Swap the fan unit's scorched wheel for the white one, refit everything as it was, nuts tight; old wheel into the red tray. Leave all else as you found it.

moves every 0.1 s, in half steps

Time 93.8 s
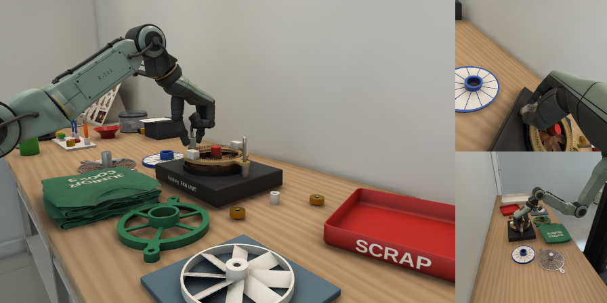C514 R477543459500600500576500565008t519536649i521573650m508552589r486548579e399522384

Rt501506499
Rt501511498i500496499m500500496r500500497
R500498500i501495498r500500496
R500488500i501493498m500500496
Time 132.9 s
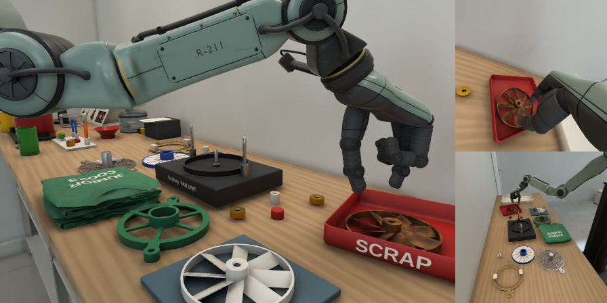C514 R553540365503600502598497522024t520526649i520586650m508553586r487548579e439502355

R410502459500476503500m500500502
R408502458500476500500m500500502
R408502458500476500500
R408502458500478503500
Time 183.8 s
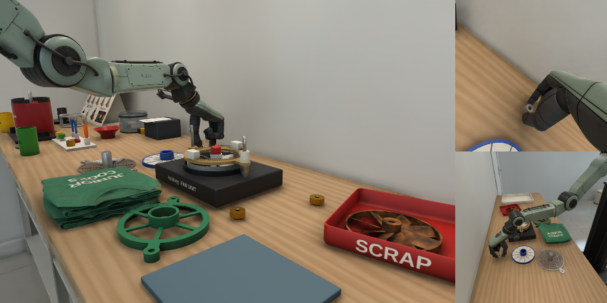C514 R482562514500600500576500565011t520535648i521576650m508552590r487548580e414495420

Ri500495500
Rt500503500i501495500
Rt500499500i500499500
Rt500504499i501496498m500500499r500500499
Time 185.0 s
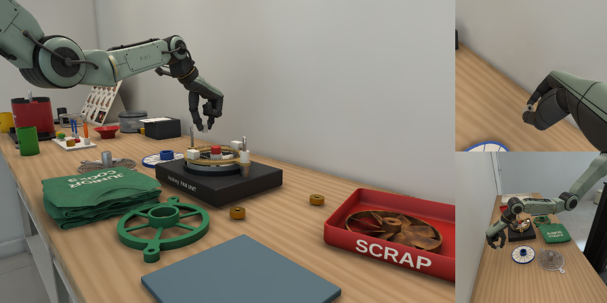C514 R482541514500600501576500565005t520538648i522571650m508552580r487549571e413495420

R499398489
R497404475m500500497r500501497
R494424447t501506499m500501498
R494446421
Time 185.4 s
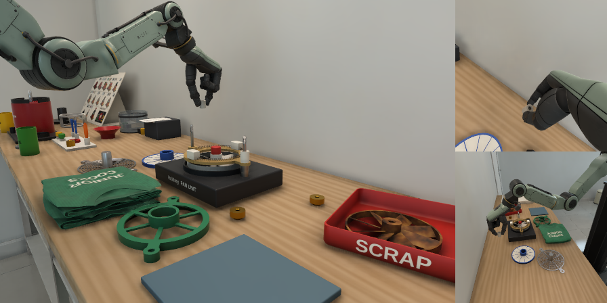C514 R481522505500600501576499565005t520538648i522571650m508553577r486550568e414496419

R492472404m500502499r500502499
R488490399
R487500398
R489502397
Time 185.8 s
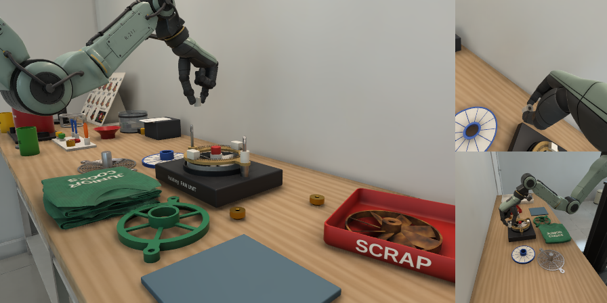C514 R479519483500600501576499565006t520538648i522571650m509554576r486552567e412507406

R491502396
R491502399
R490514413
R493526431
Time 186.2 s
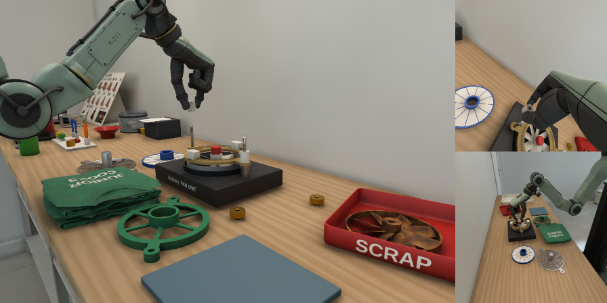C514 R477521462500600501576499565006t520538648i522571650m509554576r486552567e408515393

R495530461
R498526486
R501516498
hold
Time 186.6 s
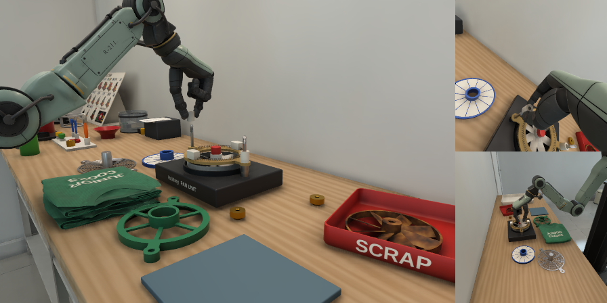C514 R477526459500600500576500565006t520538648i522571650m509554576r486552567e405518389

hold
hold
R501506498
R501514498
R501518498
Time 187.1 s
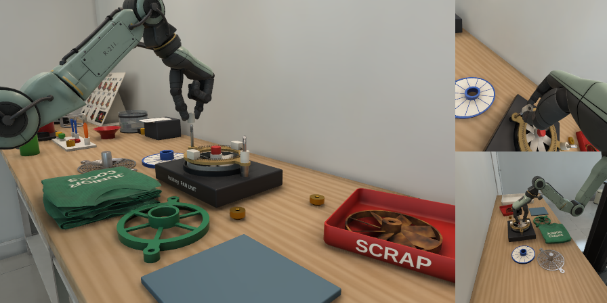C514 R477527459500600500576500565006t520538648i522571650m509554576r486552567e405518388

R500518500
R500518500
R500516500
R500508500
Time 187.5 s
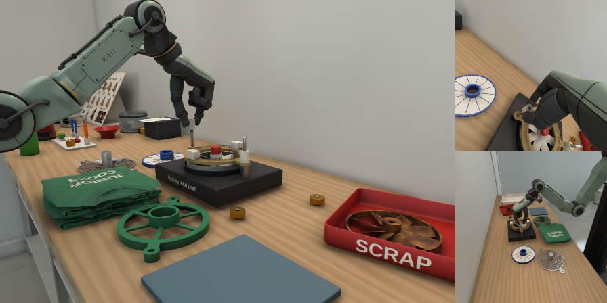C514 R477531459499600500576500565006t520538648i522571650m509554576r486552567e403519387

hold
hold
R500518500
R500536500
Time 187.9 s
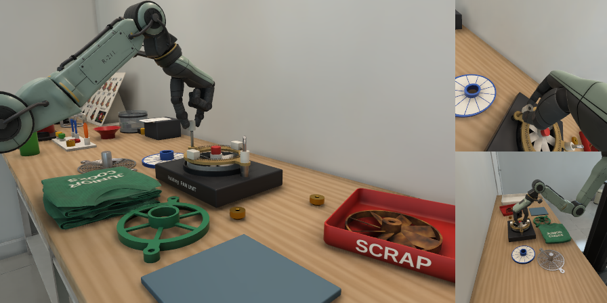C514 R477533459500600500576500565006t520538648i522571650m509554576r486552567e403519386

R500544500
R500542500
R500530500
R498518499
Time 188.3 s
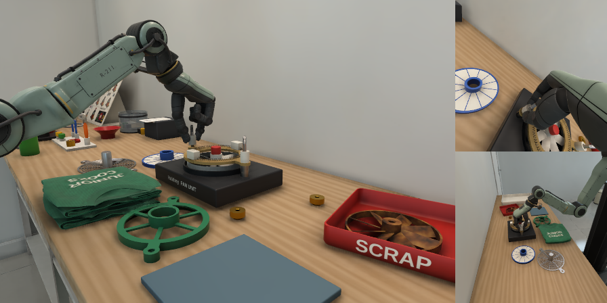C514 R477541459499600500576500565006t520538648i522571650m509554576r486552567e400521384

R498508499
hold
R500500500
hold
Rt500505498i500496499
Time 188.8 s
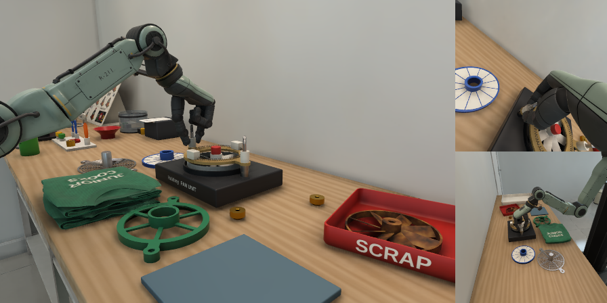C514 R477543459500600500576500565006t520538648i522572650m509554576r486552567e400521384

R500500500t500502500i500499500
R500502500t500499500i500501500
R500500500
Rt500499500i500501500
Rt500499500i500501500
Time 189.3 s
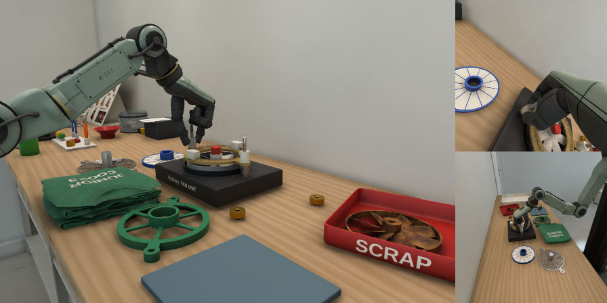C514 R477543459500600500576500565008t520537649i521573650m509554576r486552567e399521384

Rt500497500i499503500
Rt500493500i499507500m500499503r500498503
R500498500t500491500i499511500m500499504r500497507
R500486500i499509500m500498509r500497508
